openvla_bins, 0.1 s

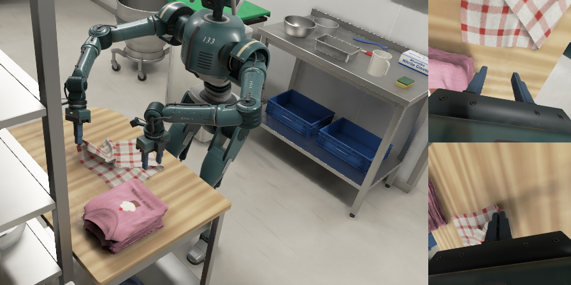R -509 -7 1635, -3 98 20, -70 -16 70, 2. L -219 72 1532, -13 80 59, 71 -33 62, 50. Base. Camera 1892, 14 -80 -58

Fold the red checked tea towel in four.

124 129 134 126 130 125 0 123 129 128 128 128 128 115 128 128 128
